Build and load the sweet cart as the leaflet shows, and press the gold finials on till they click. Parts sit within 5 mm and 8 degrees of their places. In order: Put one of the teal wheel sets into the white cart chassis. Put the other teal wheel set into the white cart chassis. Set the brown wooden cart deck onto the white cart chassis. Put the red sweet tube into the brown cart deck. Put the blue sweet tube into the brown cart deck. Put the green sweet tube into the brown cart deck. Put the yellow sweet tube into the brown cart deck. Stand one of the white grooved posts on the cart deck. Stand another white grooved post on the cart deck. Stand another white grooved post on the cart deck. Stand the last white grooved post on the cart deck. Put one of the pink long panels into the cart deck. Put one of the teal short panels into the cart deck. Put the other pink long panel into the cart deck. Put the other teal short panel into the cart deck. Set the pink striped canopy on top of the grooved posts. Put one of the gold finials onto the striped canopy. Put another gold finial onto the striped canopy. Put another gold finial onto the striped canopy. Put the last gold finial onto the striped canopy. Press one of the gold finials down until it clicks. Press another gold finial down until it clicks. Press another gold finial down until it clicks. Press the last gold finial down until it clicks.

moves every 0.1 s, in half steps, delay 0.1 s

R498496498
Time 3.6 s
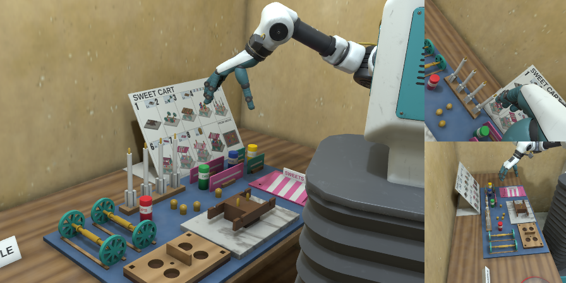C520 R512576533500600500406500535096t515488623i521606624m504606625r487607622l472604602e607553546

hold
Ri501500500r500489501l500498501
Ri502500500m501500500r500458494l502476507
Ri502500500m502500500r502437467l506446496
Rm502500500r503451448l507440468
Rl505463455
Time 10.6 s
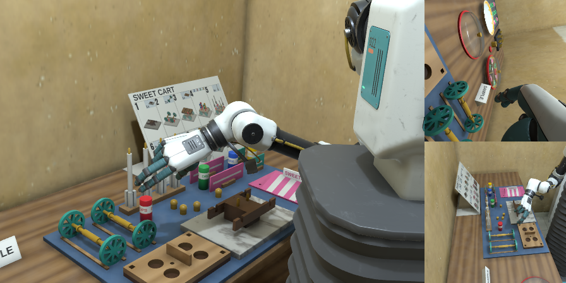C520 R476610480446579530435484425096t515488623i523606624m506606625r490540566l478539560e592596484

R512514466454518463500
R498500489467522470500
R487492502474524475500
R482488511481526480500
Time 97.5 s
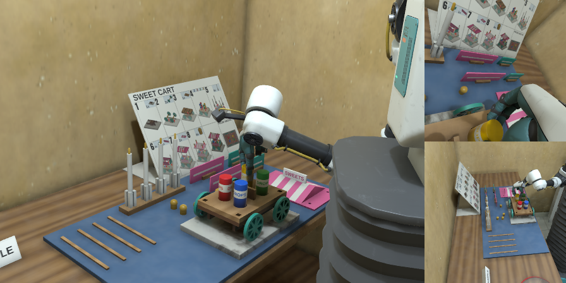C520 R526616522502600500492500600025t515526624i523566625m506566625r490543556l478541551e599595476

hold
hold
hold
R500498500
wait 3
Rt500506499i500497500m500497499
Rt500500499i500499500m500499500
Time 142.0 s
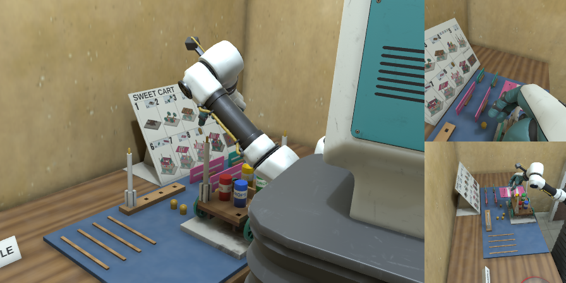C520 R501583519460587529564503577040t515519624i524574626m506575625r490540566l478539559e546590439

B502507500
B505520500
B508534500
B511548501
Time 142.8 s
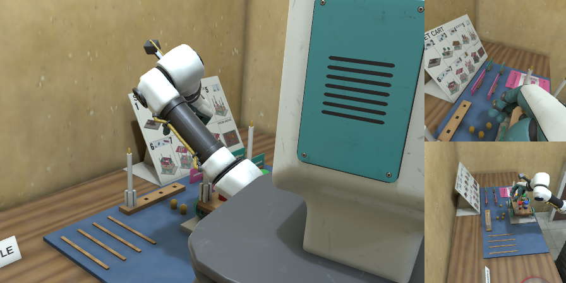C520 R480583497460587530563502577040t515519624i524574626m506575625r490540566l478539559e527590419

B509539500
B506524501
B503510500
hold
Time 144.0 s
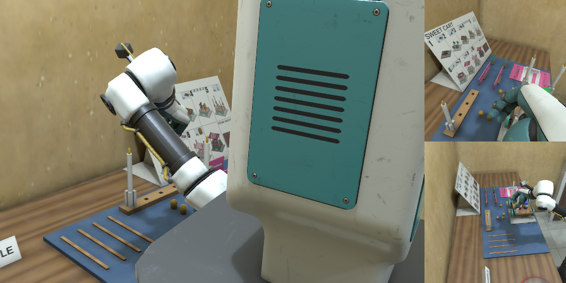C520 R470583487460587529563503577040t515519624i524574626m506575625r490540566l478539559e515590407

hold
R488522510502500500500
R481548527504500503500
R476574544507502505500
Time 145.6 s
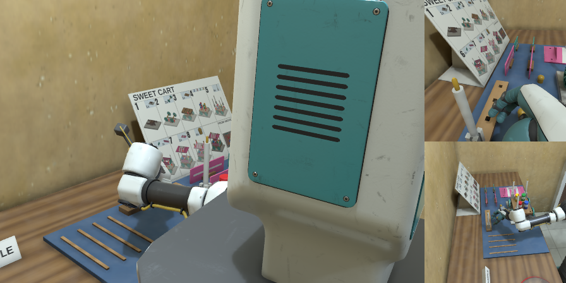C520 R457630518451577541565500576040t515519624i524574626m506575625r490540566l478539559e519588422

hold
R496504499
hold
hold
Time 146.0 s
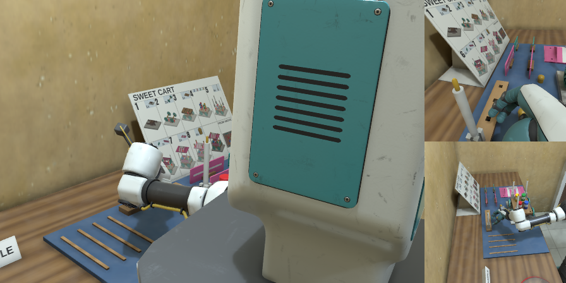C520 R457630518450576541565500576040t515519624i524574626m506575625r490540566l478539559e519587422

R479524512
R465544524t500504500i500495500m500495500
R460550527t500505499i500496499m500497499
R469538523t500504500i500496500m500496500
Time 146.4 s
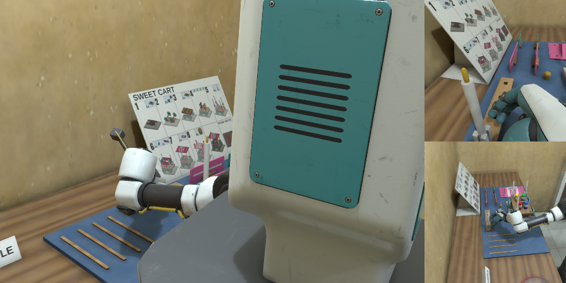C520 R453635521451576541564500576036t515521624i524572626m506572625r490540566l478539559e515585425

R481522513t500505499i500496499m500498499r500500499
R491510504t500499500i500499500m500501500r500499500
Rt500499500i500501500m501500500r500499500
Rt500502501i500496501m500496501r500500501
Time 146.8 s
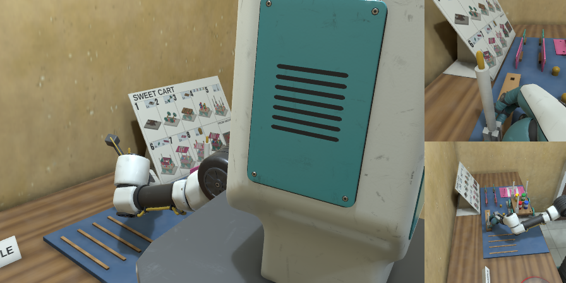C520 R450639523451576541565500576030t515525624i524568625m506571625r490540566l478539559e508580429

Ri500495500m500496500
Rt500504500i500494500m500495500
Rt500505500i500493500m500495500
Rt500505500i500494500m500495500
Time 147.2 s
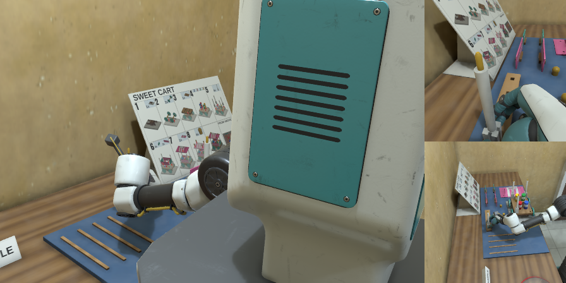C520 R450639523451576541565500576022t515528624i524564626m506566625r490540567l478539559e508580429

Rt500499500i500499499m500495500
Rt500505498i499496498m500498499r500500499
Rt501512497i499493498m500497498r500500497l501500498
Rt502519495i499491498m499494497
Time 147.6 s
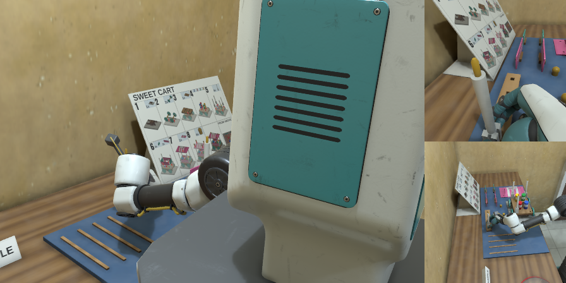C520 R450639523451576541565500576019t515528624i524561625m506563625r490540566l478539559e508580429

Rt502519494i498490497m499493497r500500497l501501497
Ri498489497m499492497r500500497
Rt502517495m500492497r500500497l501500498
Rr500500497l500500498
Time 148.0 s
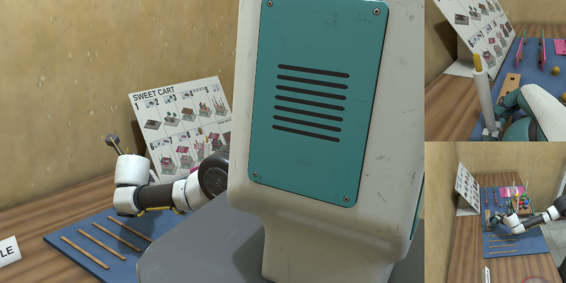C520 R450639523451576541565500576017t515530624i524561626m506563625r490540562l479540556e508580429

Ri498489496r500500497l500500498
hold
Rr500501497l500501498
hold
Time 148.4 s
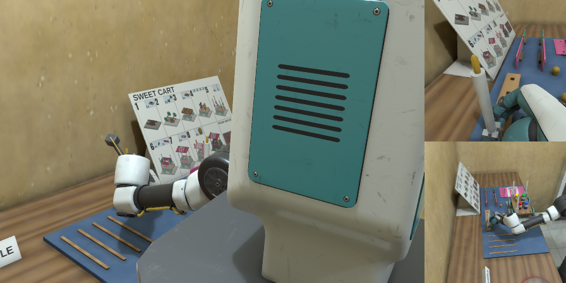C520 R450639523451576541565500576017t515529624i524560626m506562625r490540559l479540553e508580429

hold
R498504500r500501499l500501499
hold
hold
R496490499r499501499l500500499
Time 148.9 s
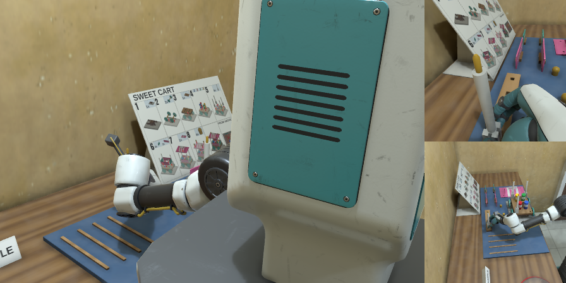C520 R450639523450576541564500576017t515529624i524560626m506562625r490541557l478542552e508580429

R496474497
R502452490
R510440479
R523428464
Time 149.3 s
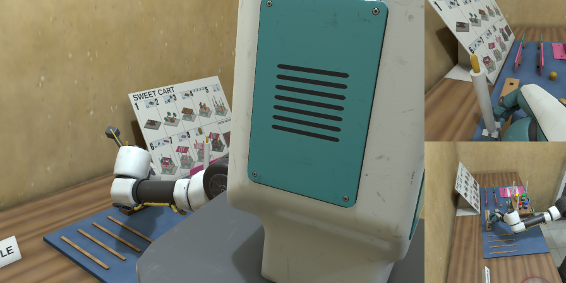C520 R451632522451576541565500576017t515529624i524560626m506562625r490542556l478541551e511582427

R531420451
R541416444
R545412441
R550414440
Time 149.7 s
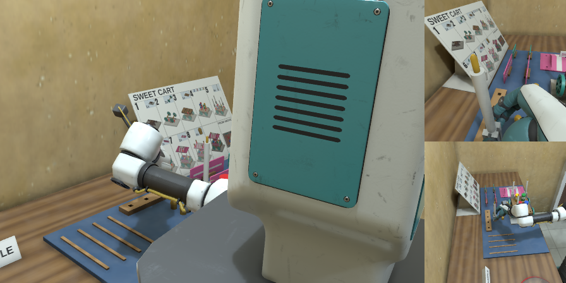C520 R458616513450576541565501576017t515529624i524560626m506562625r490542556l478541551e521589420

R554416439
R562422440
R568428439
R578440441
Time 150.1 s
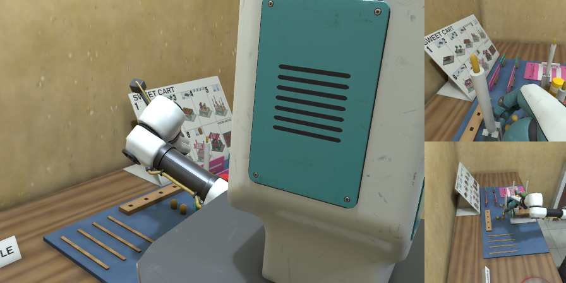C520 R471599501450576541564501576017t515529624i524560626m506562625r490542556l478541551e530593413

R587454445
R597480451502502500500
R599508457
R598538465
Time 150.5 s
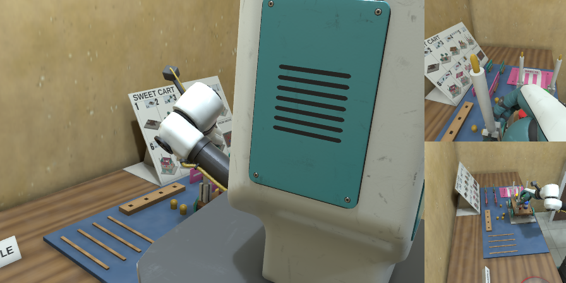C520 R490592491450576542565501576017t515529624i524560626m506562625r490542556l478541551e545596408

R590558474
R583574481
R578584484
R568582484
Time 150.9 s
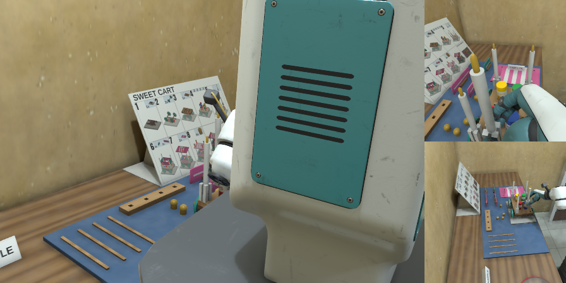C520 R509603487450576542565501576017t515529624i524560626m506562625r490542556l478541551e575591407

R555572486
R532548490
hold
hold
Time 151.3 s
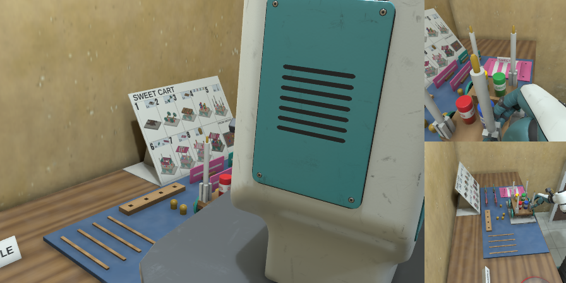C520 R520615485450576542565501576017t515529624i524560626m506562625r490542556l478541551e593581406

hold
R494512497498504502500
R496522497495506505500
R496520497495506505500
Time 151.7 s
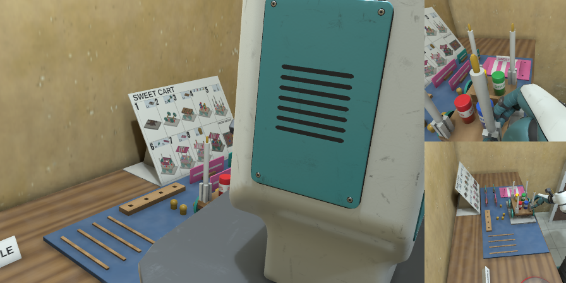C520 R520616485450576542566502575017t515529624i524560626m506562625r490542556l478541551e593581406

R494512499
R494512499
R494520499
R494524497
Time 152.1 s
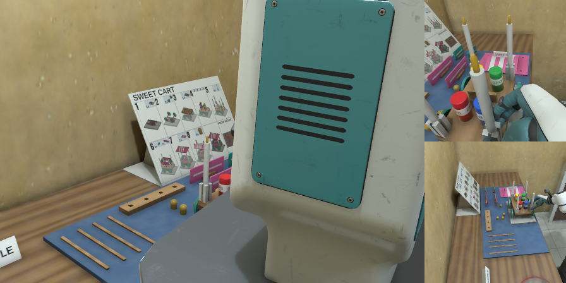C520 R520619485450576541567505574017t515529624i524560626m506562625r490542556l478541551e593581406

R494522497
R494514497
hold
R494506497
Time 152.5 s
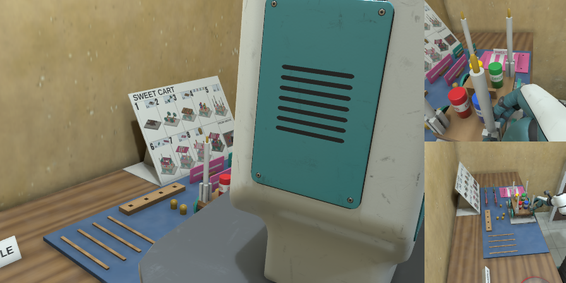C520 R520621485449576542567505574017t515529624i524560626m506562625r490542556l478541551e592582404

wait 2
Rt501509498i499495499m500497499
Rt499500500i500499500m500499500
Rt500498500i500502500m500502500
Rt500496500i500504500m500504500
Rt500494500i500510500m500508500r500499502l500499501
Ri500508499m500506500r501497503l501497503
Rt500499500i500504499m500503500r500499506l501498505
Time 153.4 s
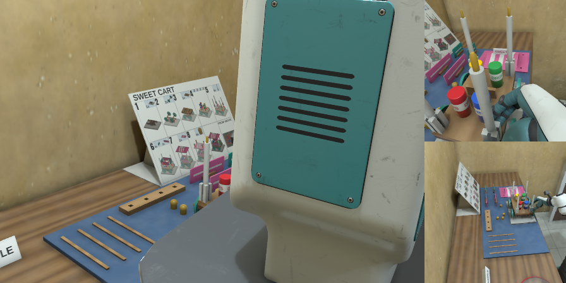C520 R520622485450576541567505574027t515524625i524566626m507567625r490542556l478541551e592582404

Rr500500504
R497500493r500499503
R504492487r500500502l500501503
R510486481502500500500r500500502l500500504
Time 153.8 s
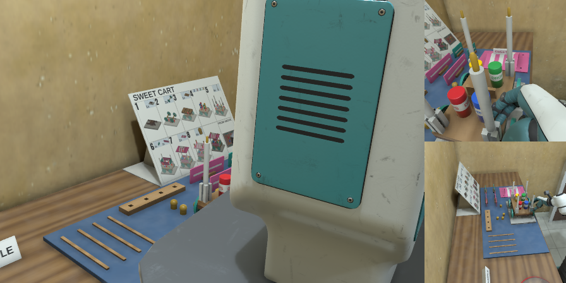C520 R520622485450576541567505574032t515523625i524570625m507570625r490540562l478539556e592582404

R510482477r500500502l500500502
R511484476500498500500r500500502l501500501
R511480472r500500502
R510480469498490498500t500503499m500499500
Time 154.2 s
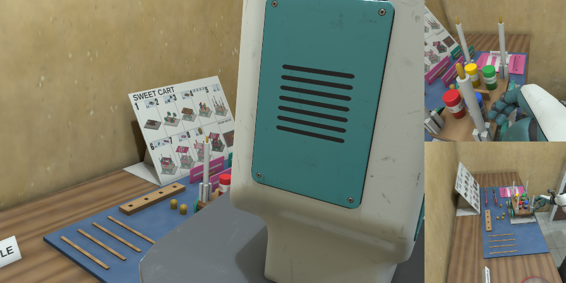C520 R524618481449576541567505574031t515523625i524570625m507570625r490540565l478539559e597579403

R500486465497476493500t500509498i499497499m500497499r500501499l500500499
R488494463494466491500t500503500i499499500m500499500r500501500l500499500
R481496462492462488500t500507499i499497500m500497499r500500499l500500499
R474500465492462488500t500498501i500498501m500498501r500500501l500500501
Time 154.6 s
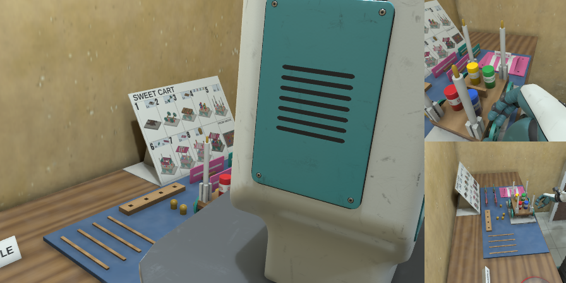C520 R526615475447578532557504582024t515529624i523568625m507568625r490541565l479539559e606570406

R468502466494460487500t500503500i500499500m500498500
R463506467495460485500t500497501m500501501
R461508470495460483500i501500500m499500500
R454508473495460483500
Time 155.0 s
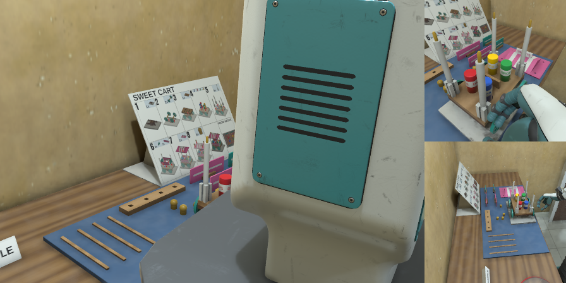C520 R523614469448584514533505594021t515530624i523567625m507566625r490540566l478539560e612559416

R447510476497460483500
R440510481501464484500m501500500
R435510486503470484500m501500500
R431506489505474485500
